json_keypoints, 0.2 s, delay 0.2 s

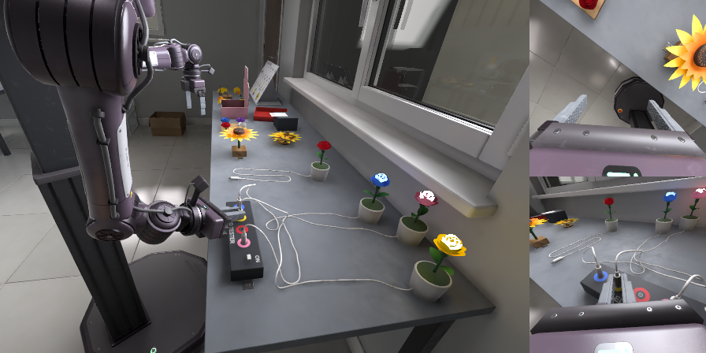R 184 -312 55, 92 5 -38, 6 -100 0, 11. L 366 249 168, 0 0 -100, 0 -100 0, 110. Base. Camera -102 -720 456, 58 64 -50, 76 -65 5
{"right": {"points": [73.4, -318.2, 100.4, 183.5, -295.9, 55.3, 185.3, -327.4, 55.3]}, "left": {"points": [366.0, 249.0, 287.5, 365.7, 184.1, 167.5, 365.8, 314.1, 167.6]}, "base": [0.0, 0.0, 0.000]}

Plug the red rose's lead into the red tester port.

{"right": {"points": [73.4, -318.4, 101.2, 183.2, -289.0, 56.4, 185.8, -335.3, 56.4]}, "left": {"points": [365.8, 249.2, 287.3, 365.6, 184.1, 167.3, 365.7, 314.1, 167.3]}, "base": [-0.1, 0.0, 0.000]}
